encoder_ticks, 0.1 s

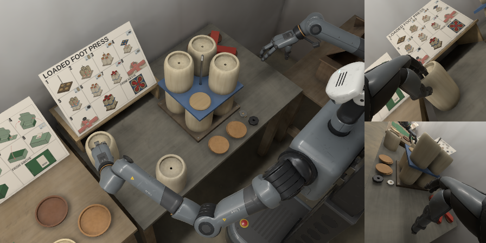R joints -17 76 22 122 106 -61 -34, 468 -342 202, 11 13 -98, 60 78 17, 96, tips 17 -13 122, 29 107 123, 6 107 124, -13 40 66. L joints 18 43 14 79 72 -54 -38, 669 492 138, 43 -14 -89, -85 28 -45, 29, tips 16 -24 123, 26 -70 125, 6 -70 124, -13 -40 66. Torso joints 574. Base. Camera 0 740 1399, 37 -38 -84, -72 -70 0
1857,2908,2300,3439,3258,1352,1657,96,17,-13,122,29,107,123,6,107,124,-13,40,66,2255,2540,2209,2948,2869,1437,1620,29,16,-24,123,26,-70,125,6,-70,124,-13,-40,66,574,0,0,2048

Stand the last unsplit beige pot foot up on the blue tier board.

1857,2908,2300,3439,3258,1352,1657,96,17,-13,122,29,108,123,6,107,124,-13,40,66,2255,2540,2209,2949,2868,1437,1621,23,16,-29,123,26,-65,125,6,-66,124,-13,-40,66,574,0,0,2048
